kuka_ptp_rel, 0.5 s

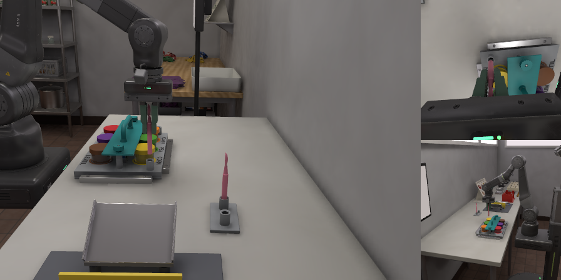R joints 7 23 98 0 59 82, 455 -117 996, -1 0 -100, -100 -1 1, 11. Torso joints 453. Base. Camera 558 -971 1268, 6 94 -33, 100 -5 4

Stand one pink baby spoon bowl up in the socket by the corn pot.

PTP_REL {A1 -0.13, A2 1.81, A3 1.59, A4 0.02, A5 -3.36, A6 -0.37}
GRIP(9.2)
